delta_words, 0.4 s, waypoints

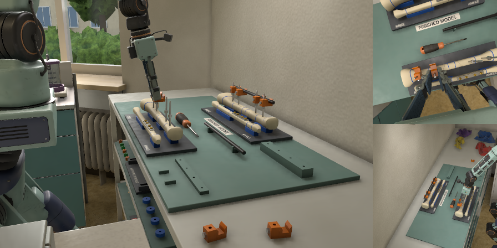R -103 229 1095, 20 98 6, 30 -1 -95, 18. Base. Camera 357, 0 29 96, 100 0 0

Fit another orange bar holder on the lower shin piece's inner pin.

R down 1 tipaway 0 open 11 B500500500
